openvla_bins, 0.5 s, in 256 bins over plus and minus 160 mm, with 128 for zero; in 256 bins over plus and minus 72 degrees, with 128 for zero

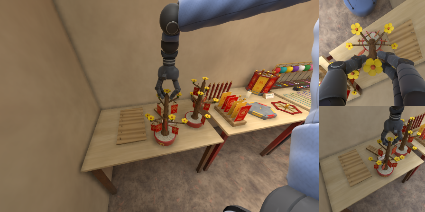R 46 -62 626, 0 80 60, -92 -23 30, 25, tips 0 -25 177, 15 23 179, -15 22 178. Base. Head -12 37. Camera 726, 0 -80 -60

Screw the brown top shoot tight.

128 128 129 128 58 75 45 128 129 128 128 128 128 128 127 128 128 128 128 128 128
